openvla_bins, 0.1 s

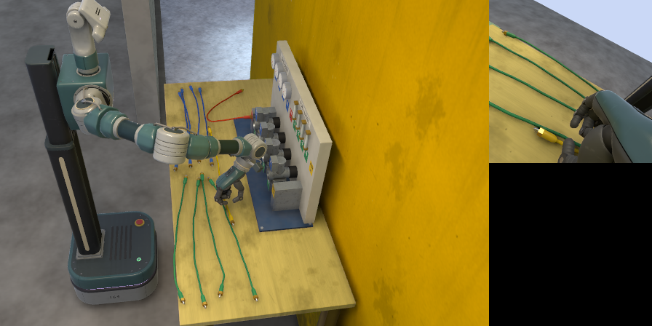R -50 144 1663, 8 88 46, -96 20 -22, 7, tips 17 31 106, 18 63 108, 6 44 74, -10 41 66, -21 39 59. Base. Camera 1295, 5 -73 -68

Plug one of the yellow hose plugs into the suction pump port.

129 139 129 127 126 128 20 128 128 128 128 128 128 128 128 128 128 128 128 128 128 128 128 128 128
